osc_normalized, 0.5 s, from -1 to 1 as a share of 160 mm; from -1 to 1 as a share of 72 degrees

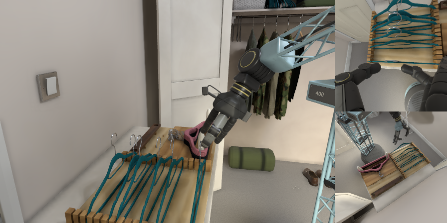R 666 19 223, 54 -3 -84, -47 -84 -27, 50, tips 0 -38 161, 30 125 157, 0 36 163, -30 122 159. Base. Camera 948 653 541, -23 -93 -30, -97 25 -1

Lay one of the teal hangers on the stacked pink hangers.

[0.057, -0.031, -0.089, 0.000, 0.000, 0.000, 0.48, 0.000, 0.019, -0.004, 0.000, -0.008, -0.002, 0.000, -0.025, -0.016, 0.000, 0.000, 0.000, 0.000, 0.000, 0.000]
